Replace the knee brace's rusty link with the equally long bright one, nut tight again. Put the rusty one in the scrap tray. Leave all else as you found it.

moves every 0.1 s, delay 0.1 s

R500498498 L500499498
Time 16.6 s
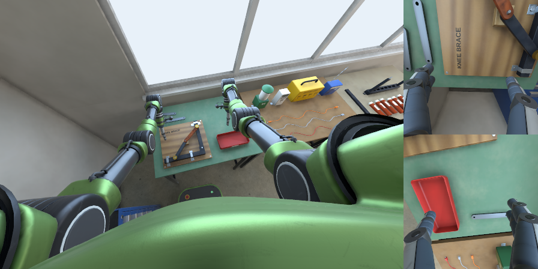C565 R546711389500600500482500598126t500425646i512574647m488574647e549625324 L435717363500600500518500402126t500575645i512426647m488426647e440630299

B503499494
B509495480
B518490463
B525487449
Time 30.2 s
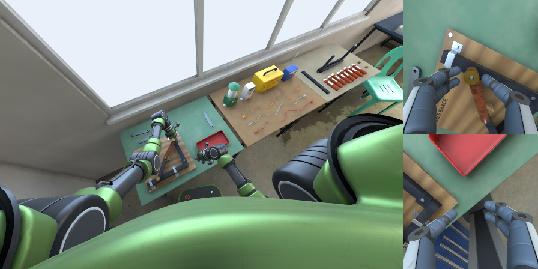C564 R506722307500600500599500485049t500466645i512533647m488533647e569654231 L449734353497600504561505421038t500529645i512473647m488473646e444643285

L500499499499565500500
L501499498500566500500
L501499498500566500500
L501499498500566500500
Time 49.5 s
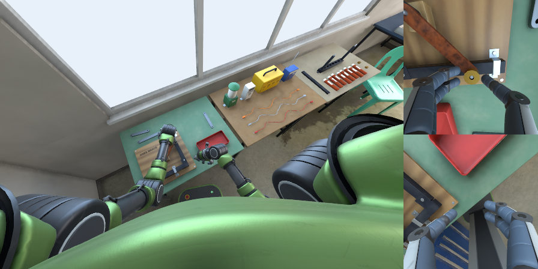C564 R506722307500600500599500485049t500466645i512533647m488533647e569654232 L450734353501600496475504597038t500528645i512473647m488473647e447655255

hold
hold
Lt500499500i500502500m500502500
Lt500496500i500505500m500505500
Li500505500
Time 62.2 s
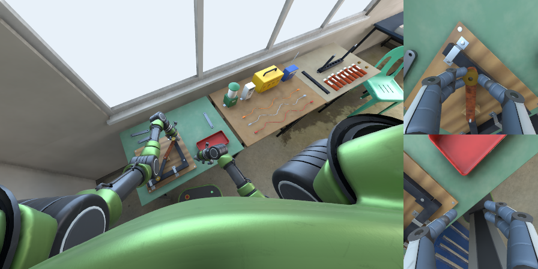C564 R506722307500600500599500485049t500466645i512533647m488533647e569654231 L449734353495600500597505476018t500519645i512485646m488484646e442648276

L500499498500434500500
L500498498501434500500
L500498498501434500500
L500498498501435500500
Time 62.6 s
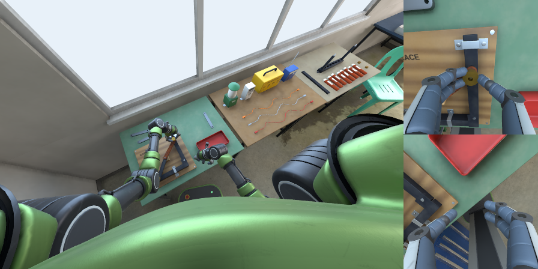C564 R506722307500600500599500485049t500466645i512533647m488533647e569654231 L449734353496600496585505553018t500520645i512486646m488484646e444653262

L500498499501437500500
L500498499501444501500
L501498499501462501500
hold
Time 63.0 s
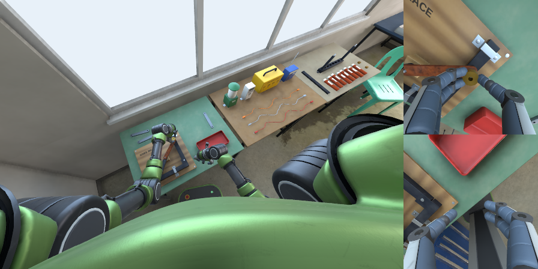C564 R506722307500600500599500485049t500466645i512533647m488533647e569654231 L449733353499600495534505594018t500519645i512485646m488484646e446655255

hold
hold
hold
L500497499
L500495499
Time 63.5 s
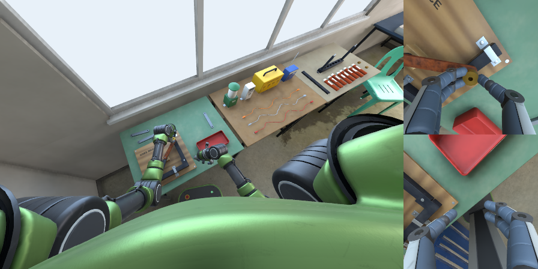C564 R506722307500600500599500485049t500466645i512533647m488533647e569654231 L450733353499600495529505596018t500519645i512485646m488484646e446655254

L500494499
R498500500 L500493499
R489501504500501500500 L500492499
R478502509 L500490498t500476489i500520491m500520491
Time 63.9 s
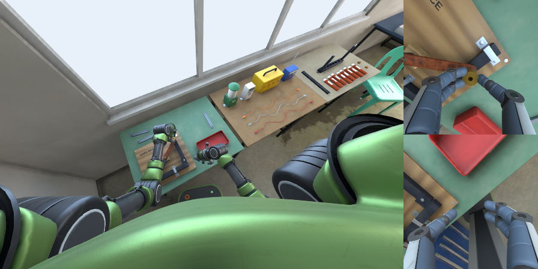C564 R506722307500600500599500485049t500466645i512533647m488533647e568654232 L449731353499600495529505596015t500517644i512486646m488484646e446656254

R466503514500502500500 L500488499
R458503518500503500500 L500486499
R450504521500505500500 L498483500
R445505523500506500500 L495481500
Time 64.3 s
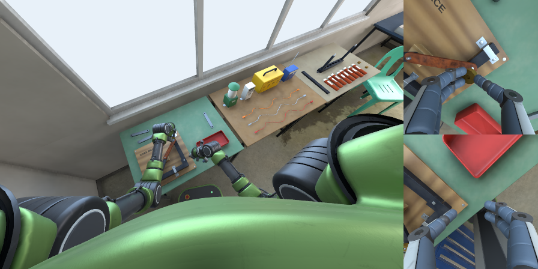C564 R494723313500600500598500482049t500466645i512533647m488533647e563657244 L449727353499600495529505596013t500513642i512484647m488483647e446656253

R442505524500507500500 L487480502
R441505525500507500500 L477482504
R442505525500507500500 L465487508
R442505525500506501500 L455493509
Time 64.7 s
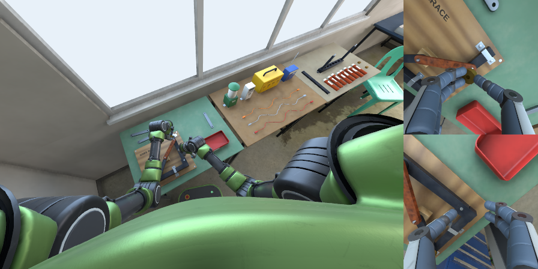C564 R474726321501600500597499474049t500466645i512533647m488533647e550657259 L444721354499600495529505596013t500513642i512484647m488483647e444656254

R446504523500506501500 L448497511
R450504521500505501500 L444499512
R456503518501504500500 L443499513500501500500
R462502516501503500500 L446499512
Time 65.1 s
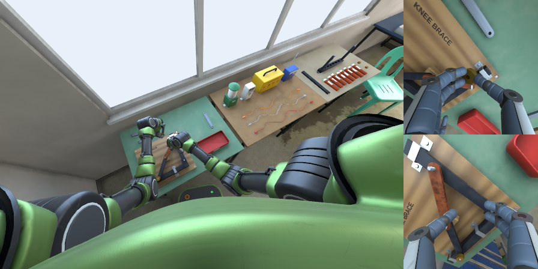C564 R455728330501600499595499467049t500466645i512533647m488533647e535654271 L426720358499600495529505596013t500513642i512484647m488483647e440654261

R469502513 L451499510
R476501510500502501500 L457499508
R486500506 L465499507
R494499502 L472499506
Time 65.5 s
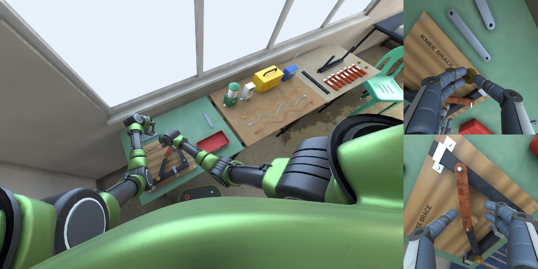C564 R445729334501600499594499465049t500466645i512533647m488533647e526650277 L409720362499600495530505595013t500513642i512484647m488483647e434650268

L483499503
L492498501
hold
hold
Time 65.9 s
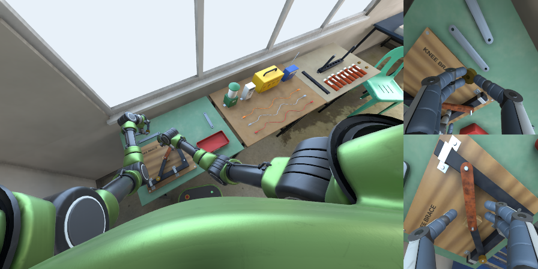C564 R444729335500600499594499465049t500466645i512533647m488533647e526650277 L403720363499600495530505595013t500513642i512484647m488483647e431649270

hold
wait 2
R502499500 L502499500
L503498500
hold
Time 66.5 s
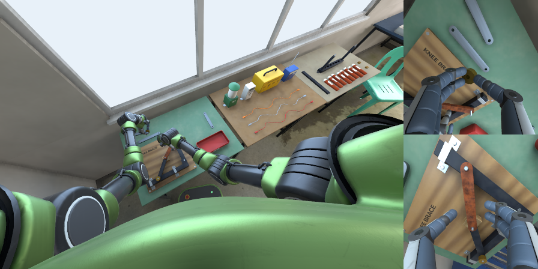C564 R444729335500600499594499465049t500466645i512533647m488533647e526650277 L403720363499600495530505595013t500513642i512484647m488483647e432649270

hold
hold
hold
L499503489499499501500
L496508479498498501500
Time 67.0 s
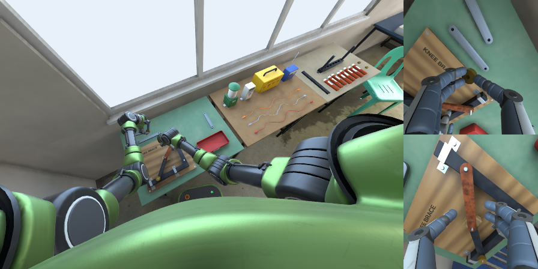C564 R444729335500600499594499465049t500466645i512533647m488533647e526650277 L403720363499600495530505595013t500513642i512484647m488483647e432649270

L494513468495497502500
L493515462493496502500
L492517456491495502500
L491519454490494503500
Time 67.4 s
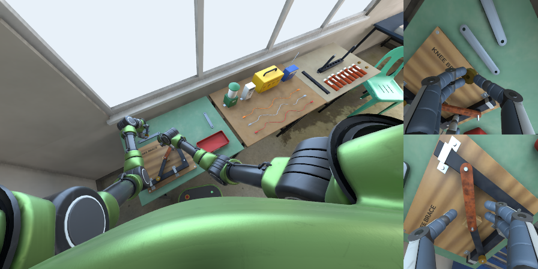C564 R444729335500600499594499465049t500466645i512533647m488533647e526650277 L401725352497599489526511596013t500513642i512484647m488483647e433652263

L492523457490494503500
L493526464491494502500
L495528474493496502500
L497529483494497501500
